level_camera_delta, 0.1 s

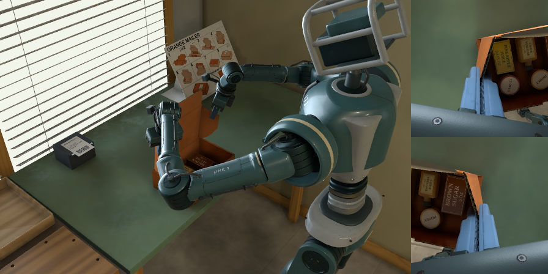R 29 956 1426, -31 94 14, 26 -6 96, 2. L -152 956 1207, -20 94 27, 89 6 45, 2. Base. Camera 1165, 0 60 80, 100 0 0

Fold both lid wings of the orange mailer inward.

R499505477499541513498 L522506506512458502498 B500500500
